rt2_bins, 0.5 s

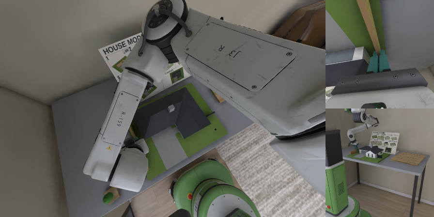R 585 257 841, 43 -1 -90, 2 100 0, 7. Base. Head -29 69. Camera 491 168 1349, 32 -17 -93, -48 -88 0

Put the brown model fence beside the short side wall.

0 128 128 120 128 128 128 255 128 128 128 128 128
